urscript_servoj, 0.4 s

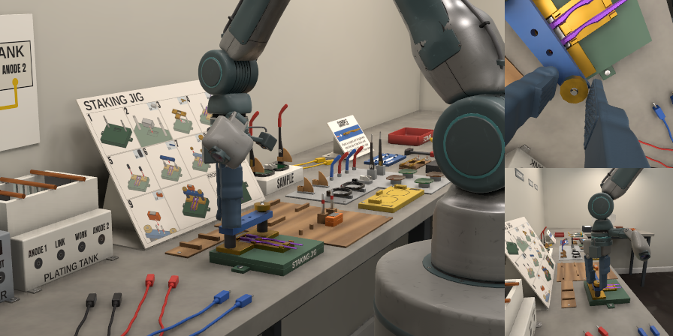R joints -15 27 118 5 39 -56, 466 135 75, -8 4 -100, -91 40 9, 35. Torso joints 139. Base. Camera -689 866 454, 81 -55 -21, -56 -83 -1
servoj([-0.2684, 0.4683, 2.0532, 0.0947, 0.6818, -0.9697])
rq_move(155)
set_torso([0.139])
set_base([0.000, 0.000, 0.0000])

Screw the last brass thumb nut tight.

servoj([-0.2831, 0.4785, 2.0371, -0.0292, 0.7131, -1.7150])
rq_move(154)
set_base([0.000, 0.000, 0.0001])
